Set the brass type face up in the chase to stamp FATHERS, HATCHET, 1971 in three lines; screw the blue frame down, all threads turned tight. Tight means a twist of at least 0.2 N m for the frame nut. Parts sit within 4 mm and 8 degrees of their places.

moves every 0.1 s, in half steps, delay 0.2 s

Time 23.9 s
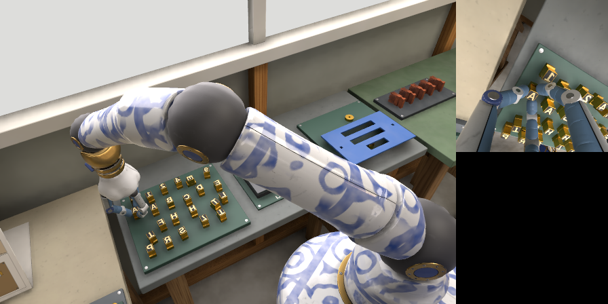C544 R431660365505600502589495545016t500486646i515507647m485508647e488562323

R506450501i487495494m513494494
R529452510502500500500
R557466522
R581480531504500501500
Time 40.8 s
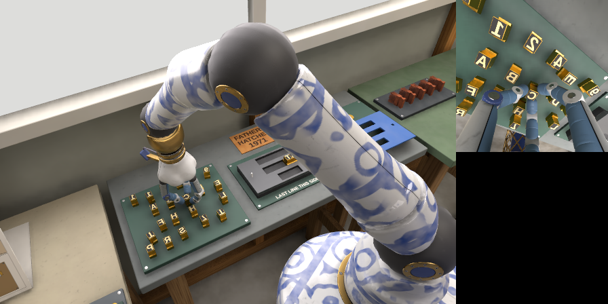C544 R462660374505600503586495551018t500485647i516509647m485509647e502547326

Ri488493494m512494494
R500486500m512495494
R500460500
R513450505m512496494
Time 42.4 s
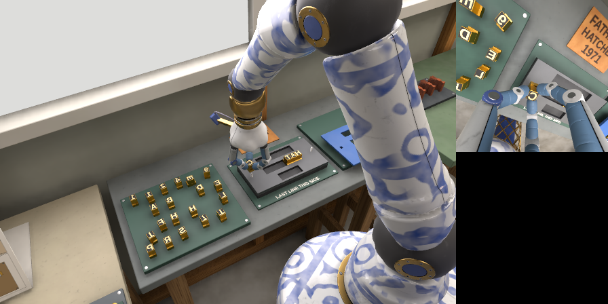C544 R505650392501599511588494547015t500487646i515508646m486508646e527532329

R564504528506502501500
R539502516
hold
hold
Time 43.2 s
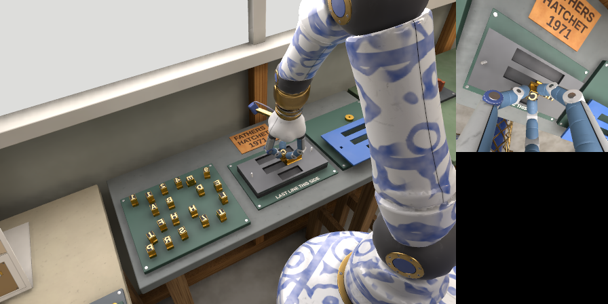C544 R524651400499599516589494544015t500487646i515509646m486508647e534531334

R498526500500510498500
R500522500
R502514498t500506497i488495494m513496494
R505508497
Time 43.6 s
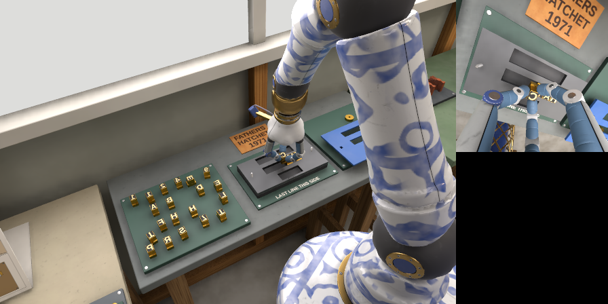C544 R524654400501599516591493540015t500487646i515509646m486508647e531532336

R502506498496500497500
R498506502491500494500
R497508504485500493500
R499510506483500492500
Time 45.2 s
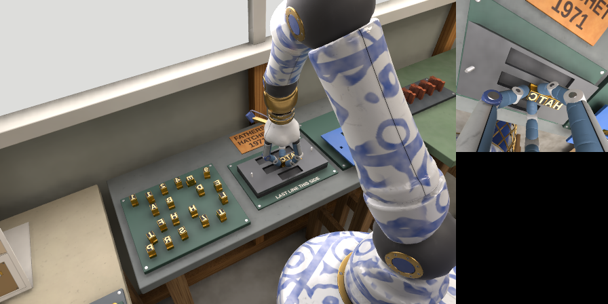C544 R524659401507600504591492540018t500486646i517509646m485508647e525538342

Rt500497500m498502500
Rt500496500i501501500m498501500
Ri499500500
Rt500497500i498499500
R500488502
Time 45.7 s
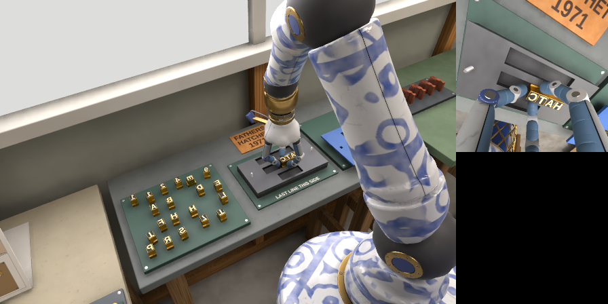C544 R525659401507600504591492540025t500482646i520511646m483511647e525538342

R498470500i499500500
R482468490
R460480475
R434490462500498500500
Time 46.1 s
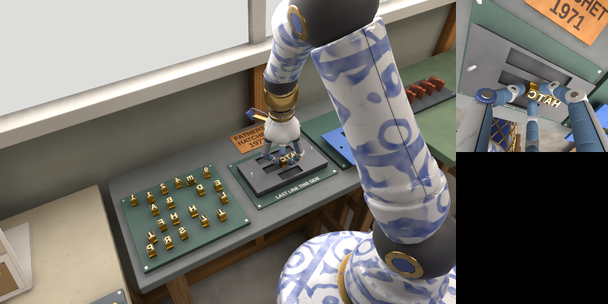C544 R524656401507600504591492540026t500479646i518510646m482511647e526537341

R418494450
R411498445498498502500
R409500444498498502500
R409500444498496502500
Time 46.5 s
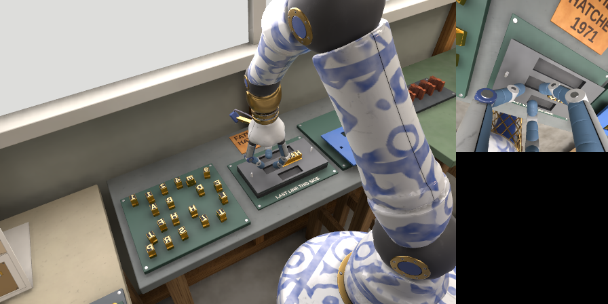C544 R512653393507600504591492541026t500479646i518511646m482511647e524535334

R411500445
R411500445500498502500
R411500447500498502500
R409502446
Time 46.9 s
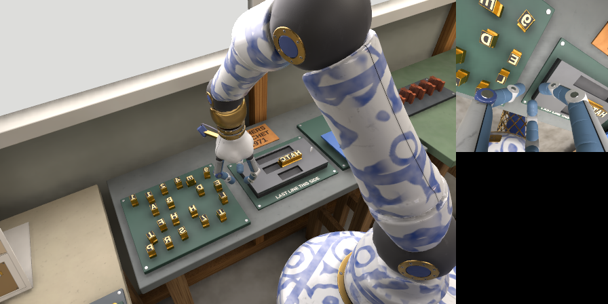C544 R495653383506600503590493543026t500479646i518511646m482511647e518536327

R409506446498498502500
R424510453498496502500
R446510466
R471506482
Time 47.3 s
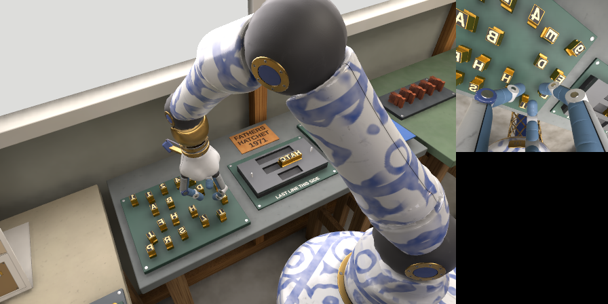C544 R476653371506600503590493544026t500479646i518511646m482511647e511539321

R489502492
hold
hold
hold
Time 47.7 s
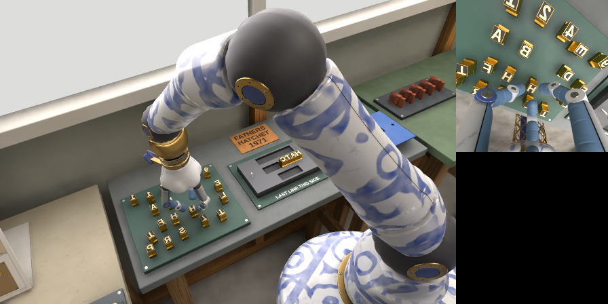C544 R466655365506600502589494545026t500479646i518511646m482511647e507541319

hold
R500508502
R500518502502500502500
R500524502
R500524500
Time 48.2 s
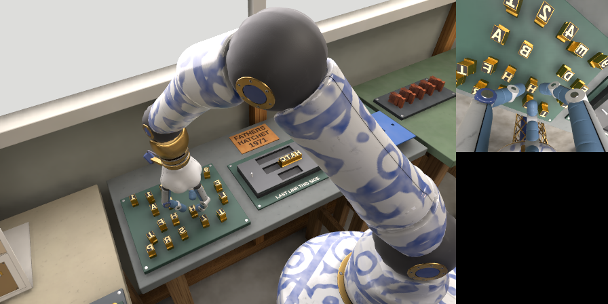C544 R466655365505600502589494545026t500479646i518511646m482511647e507541319

R500516500
hold
hold
hold
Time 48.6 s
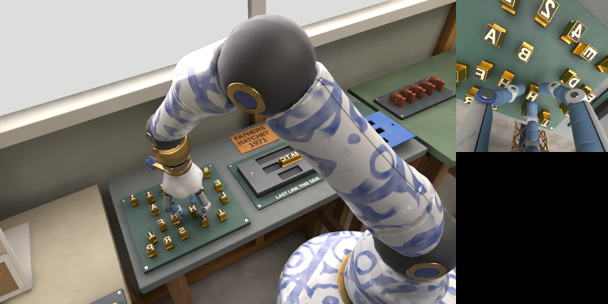C544 R466660365505600503589495545026t500479646i518511646m482511647e505543320

Rt500503500i497498500m503498500
Rt500504500i496498500m504497500
Ri496498500m504497500
Rt500504501i496498500m502498500
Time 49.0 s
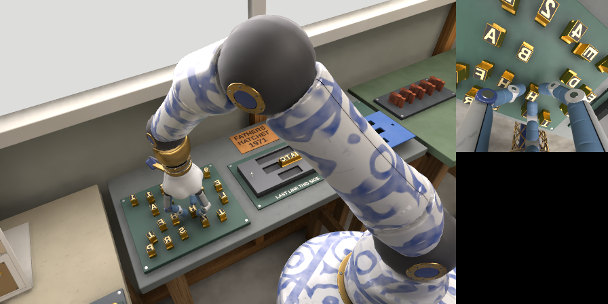C544 R466660365504600503589495545023t500481646i517510646m483510647e505543320

Rt500504501i501500500m500500499
Rt500501500i499499499m502499499
Rt500502498i494497497m507497497
Rt500505496i489494495m511494495
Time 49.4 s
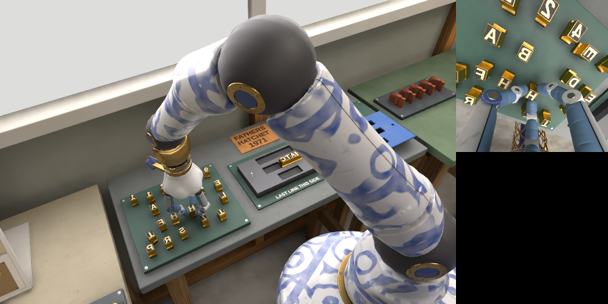C544 R466660365504600503589495545019t500484647i516509647m484509647e505543320

R500492500t500508496i487493494m513493494
R500468500i488494494
R507450504
R527456516
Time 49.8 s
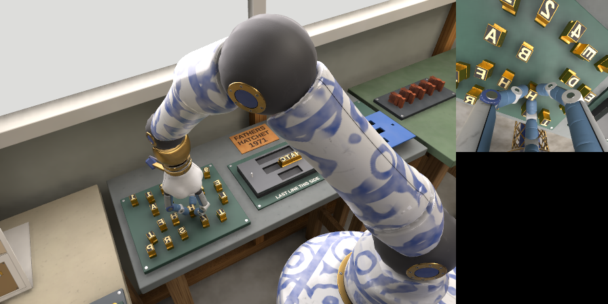C544 R466659365504600503589495545016t500485646i515507646m486507646e506543320

R549472529502500500500i488495494m512495494
R569484541506500501500
R580488547507500504500
R585494551505500503500
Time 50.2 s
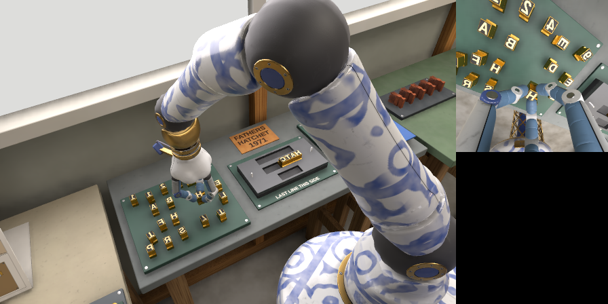C544 R473651369504600504589495545016t500485646i515507646m486507646e512538320

R585498552506500501500
R584500550506500501500
R584498550506500501500
R585498551508500502500
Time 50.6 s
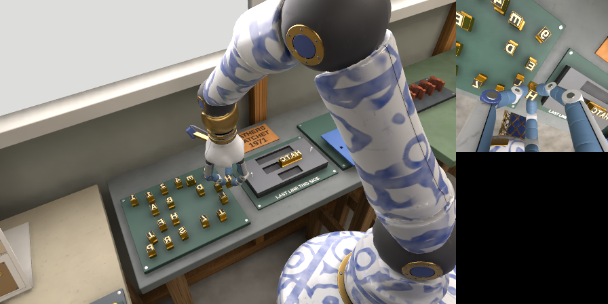C544 R491650380501600509589495545016t500485646i515507646m486507646e521533323

R585500551508500502500
R584502550506500501500i488496494
R580504549506500501500
R564504538506500501500
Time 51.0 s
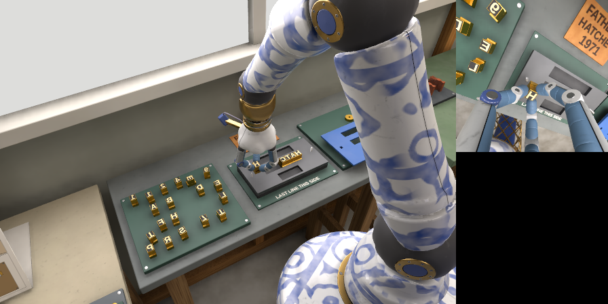C544 R509650391499599513589494545016t500485646i515508646m486507646e528531327

R540504523
R518502510502502500500
hold
hold
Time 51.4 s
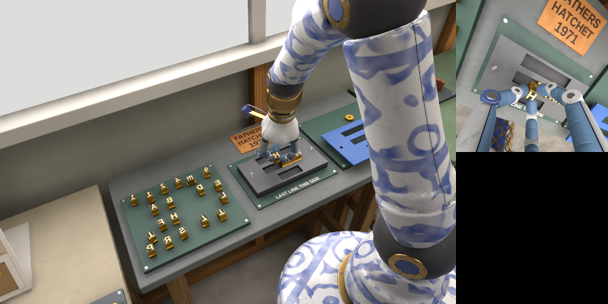C544 R520651398498599516589494545016t500485646i514508646m486507646e533531332

R502512500499494496500
R504522501497492495500
R504524501499494496500
R504518501
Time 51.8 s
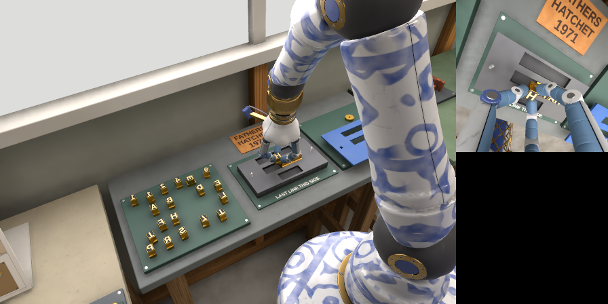C544 R521652398499599516589493546016t500485646i514508646m486507646e532531333

R502512498
R501506496
R500504500492500498500
R499506504485500493500i487496495m513496495
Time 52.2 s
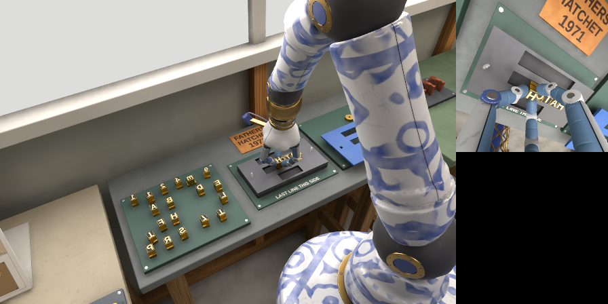C544 R522656398501599516587492548016t500485646i515508646m486507646e530533336

R499510506484500490500
R499512506485500493500
R499510504489500496500
hold
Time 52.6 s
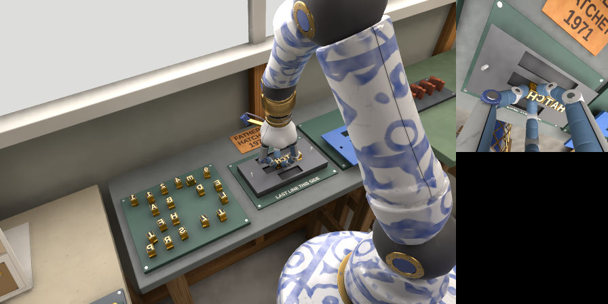C544 R521657399505600508587492549016t500486646i515508646m486508647e527536339

hold
Rt500504498i490498496m510497496
Rt500501500i497499499m503499499
Rt500499500i501500500m499500500
Rt500499500i501501500m499501500
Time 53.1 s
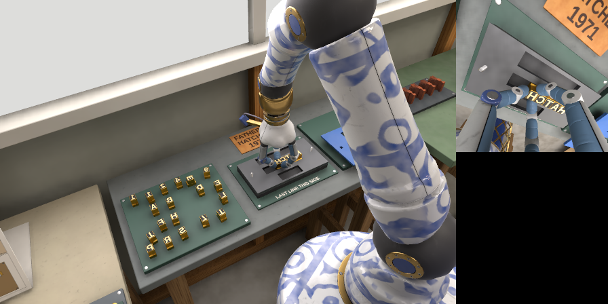C544 R521658399507600503587493549016t500486646i515508647m486508647e525537341

Rt500498500i501501500m499501500
R502502500t500497500i502501500m498502500
Rt500497500i502502500m498502500
Ri502502500m498502500
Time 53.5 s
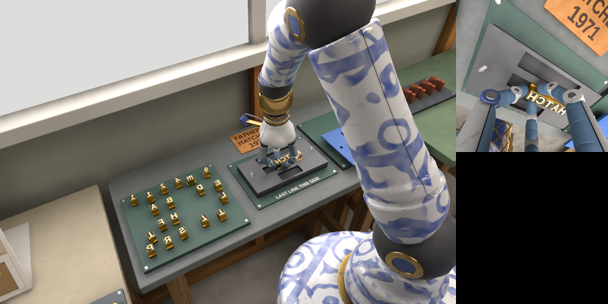C544 R521659399507600503587493549019t500484646i516509647m484508647e525538341

Ri502502500m498502500
hold
R500496500m499500500
R500482502
R496468499t500499500i499500500
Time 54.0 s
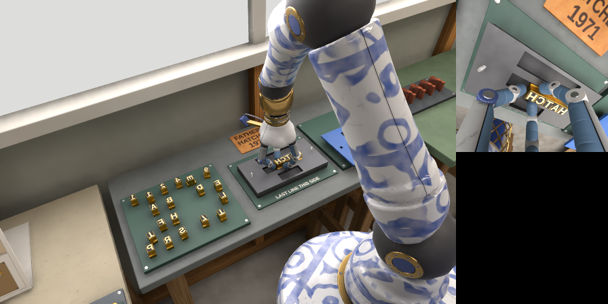C544 R521659399507600503587493549025t500481646i519511647m481511647e525538342

R475472491500502500500
R448482483t500498501
R426492474500502500500m501500500
R412496469500504502500
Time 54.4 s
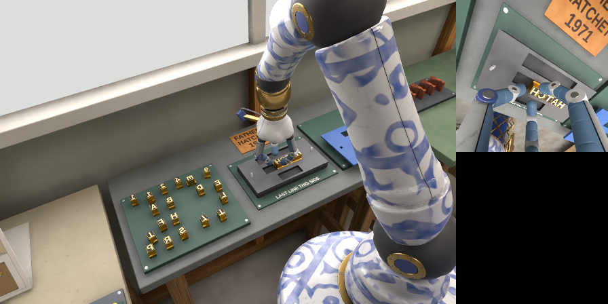C544 R518654398506600503587493548026t500480646i518511647m481510647e526536338

R407498466500504502500
R405500466500504502500
R407502466500504502500
R409506467500504502500
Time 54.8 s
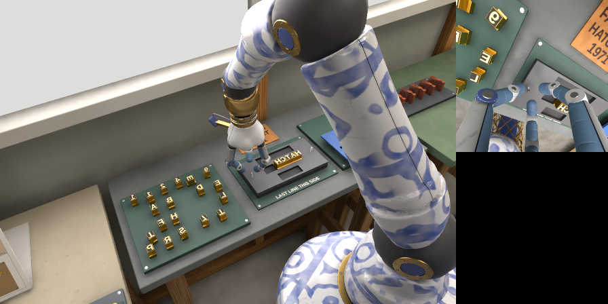C544 R502653392506600503588493546026t500479647i518511647m482510647e520537333

R428508475
R451508482500502502500
R475504491
hold
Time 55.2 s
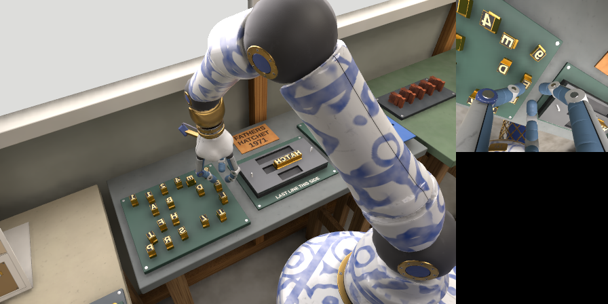C544 R483654386506600503589494544026t500479647i518511647m482510647e512540330

hold
R500500500
R500502500
R502510500
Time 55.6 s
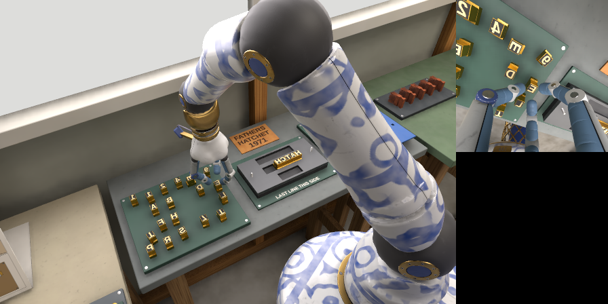C544 R480655384505600502590495544026t500479647i518511647m482510647e511541329

R504520501500502500500
R502524500
R500524500
R500516500
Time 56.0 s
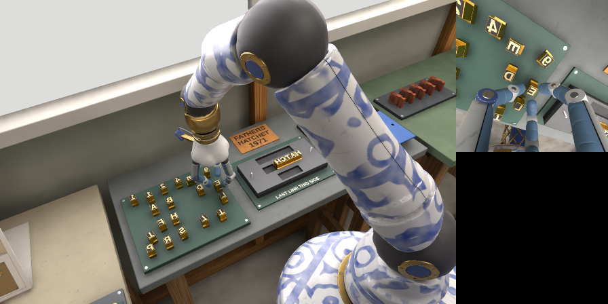C544 R480657384505600502590495543026t500479647i518511647m482510647e510542330

hold
hold
hold
Rt500506500i496498500m505497500
hold
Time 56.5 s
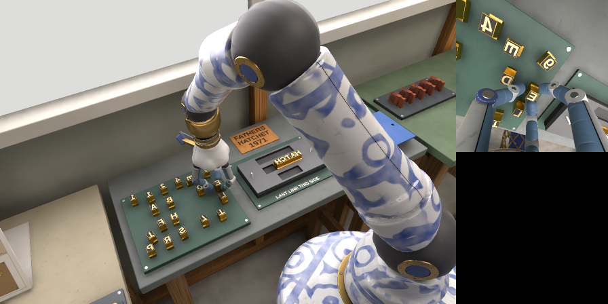C544 R480660384505600502590495543026t500479647i518511647m482510647e509543331

Rt500506500i496497500m506497500
Rt500506500i500499500m501500499
Rt500502499i497499499m504498498
Rt500505497i492496496m509496495
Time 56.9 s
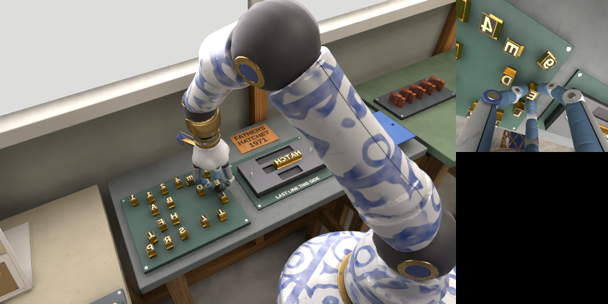C544 R480660384505600502590495543018t500484647i516509647m485508648e509543331

Rt500507496i487493494m513493494
Rt500508496i487493493m513493493
R500484500m512494494
R500460500i487495494
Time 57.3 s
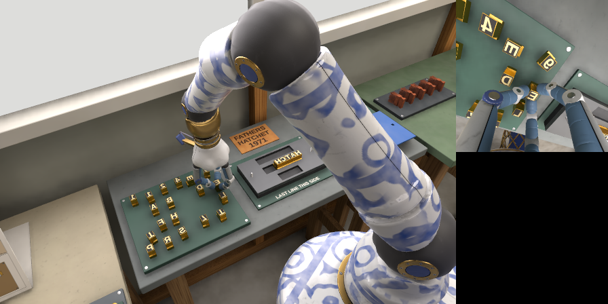C544 R480660384505600502590495543015t500487646i516508647m486507647e509543331

R512450502
R535462509504500501500
R556478518505498503500
R573484523507498504500
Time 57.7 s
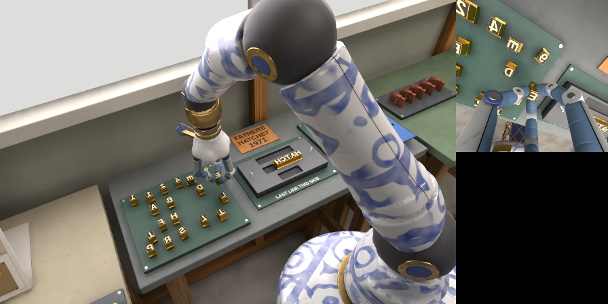C544 R482653385504600503590495543015t500487646i515508646m486507647e512540329

R582488527508498502500
R585494526508498502500m513496494
R585500526509498504500
R584502528509498504500
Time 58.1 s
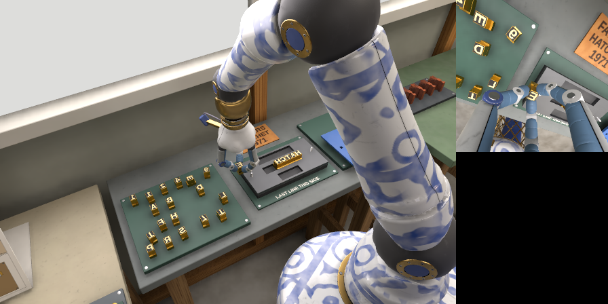C544 R498650390502600508590495544015t500487646i515508646m486507647e521535329

R573504523508498502500
R556504518506500499500
R533502509504500501500
R514502503
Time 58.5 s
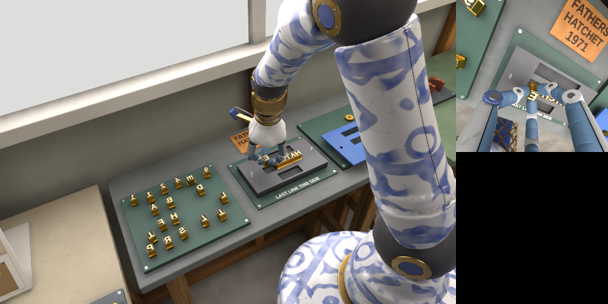C544 R514651395499599514589494545015t500487646i515508647m486507647e530531331

Ri487496493
R500500502500500498500
hold
hold
